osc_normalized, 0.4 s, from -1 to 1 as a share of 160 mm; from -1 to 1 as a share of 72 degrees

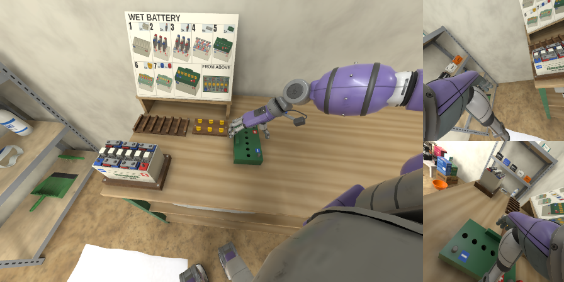R 369 -329 920, 0 0 -100, 52 85 0, 96, tips 15 -24 116, 21 118 117, 4 118 118, -12 119 114. L 331 398 1095, 0 0 -100, -100 0 0, 96, tips 15 12 123, 21 -106 124, 4 -106 125, -13 -107 122. Base. Head -27 53. Camera 121 -34 1371, 53 -28 -80, -46 -89 0

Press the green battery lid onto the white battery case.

[0.000, 0.000, -0.060, -0.003, 0.002, 0.003, -1.00, 0.000, 0.000, 0.000, 0.000, 0.000, 0.000, 0.000, 0.000, 0.000, 0.000, 0.000, 0.000, 0.000, 0.000, 0.000, 0.000, 0.000, 0.000, -1.00, 0.000, 0.000, 0.000, 0.000, 0.000, 0.000, 0.000, 0.000, 0.000, 0.000, 0.000, 0.000, 0.000, 0.000, 0.000, 0.000, 0.000]
